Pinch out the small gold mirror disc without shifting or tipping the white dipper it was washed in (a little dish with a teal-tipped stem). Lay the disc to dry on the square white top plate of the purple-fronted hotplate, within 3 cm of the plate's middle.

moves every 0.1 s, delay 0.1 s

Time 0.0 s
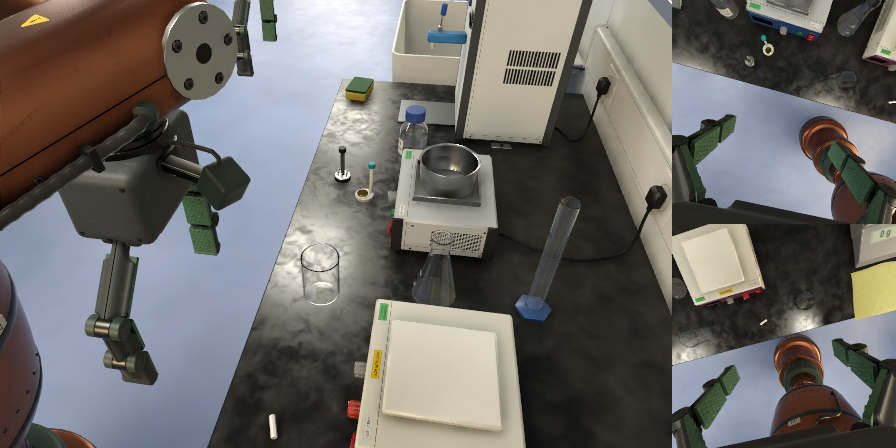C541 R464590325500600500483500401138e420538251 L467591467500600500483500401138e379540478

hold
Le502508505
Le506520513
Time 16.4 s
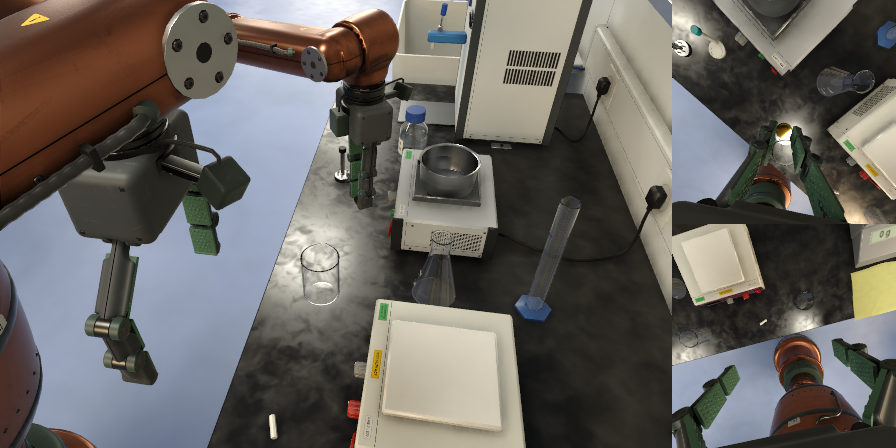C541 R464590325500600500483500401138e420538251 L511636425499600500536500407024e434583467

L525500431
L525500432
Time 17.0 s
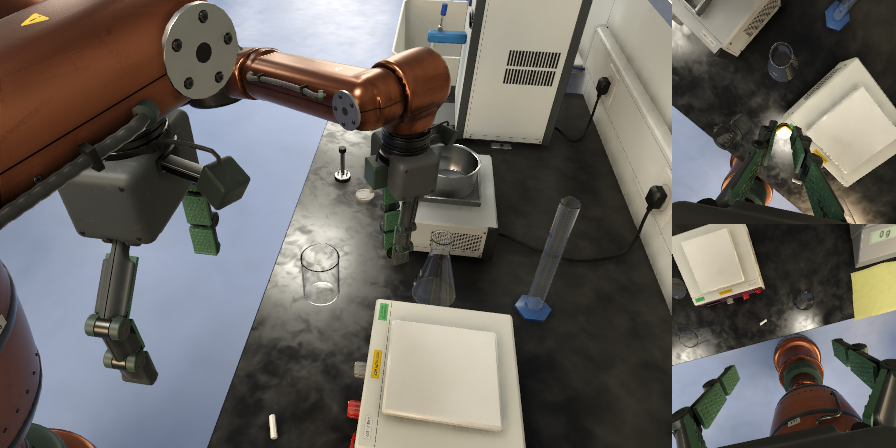C541 R464590325500600500483500401138e420538251 L523636391499600500536500407024e452587442

L525501432
L524507433
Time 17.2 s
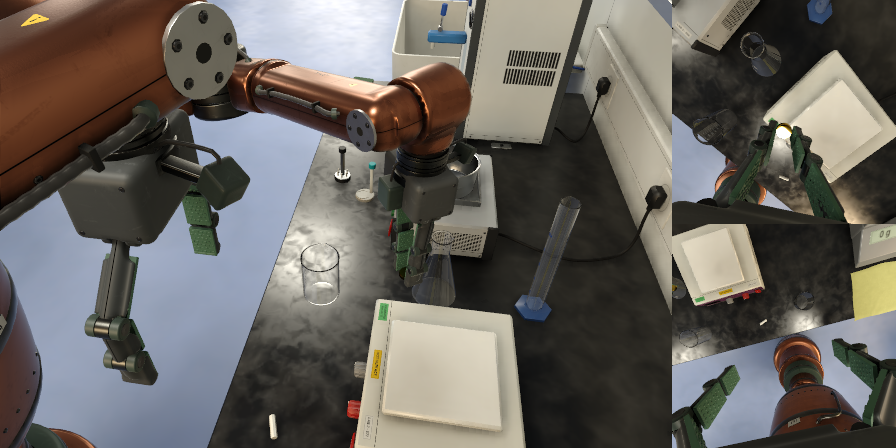C541 R464590325500600500483500401138e420538251 L527636380499600500536500407024e456586431

L523515437
L518531450
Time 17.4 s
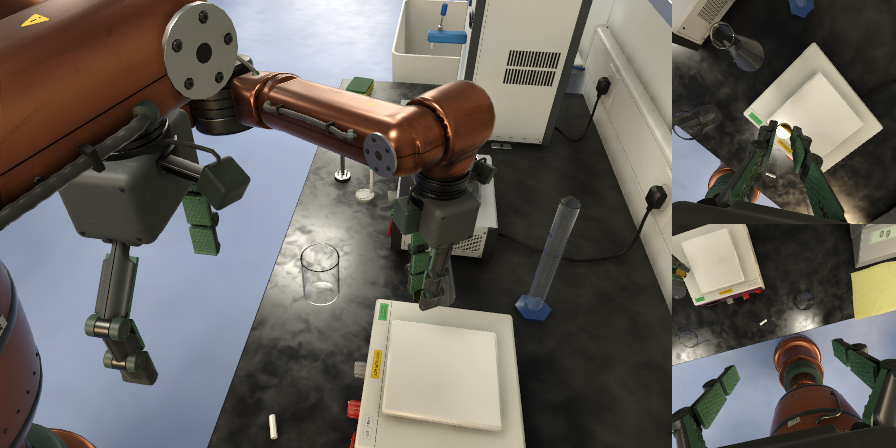C541 R464590325500600500483500401138e420538251 L531636369499600500536500407024e460586419

L513544465
L508546482
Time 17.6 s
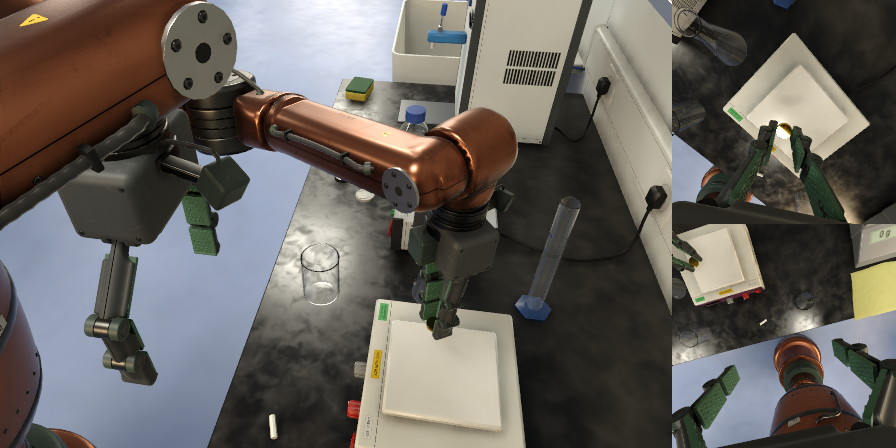C541 R464590325500600500483500401138e420538251 L535640359499600500536500407024e461587408

L504539492
L502526497
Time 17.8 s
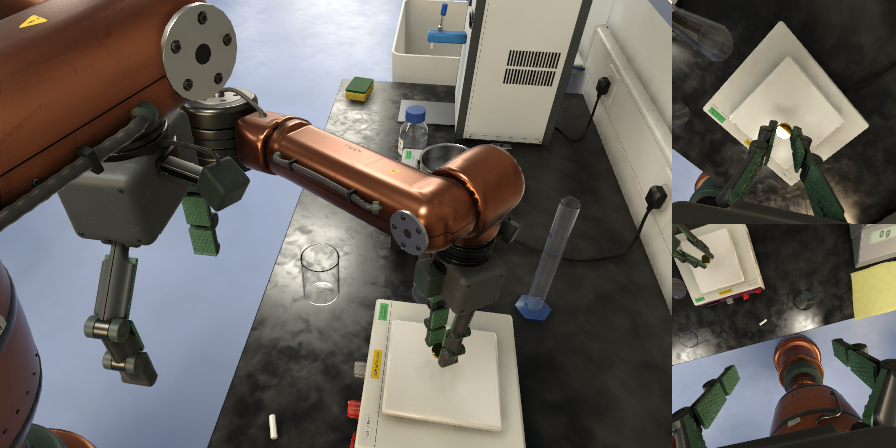C541 R464590325500600500483500401138e420538251 L536648355499600500536501407024e462591403

L500517499e499506502
hold
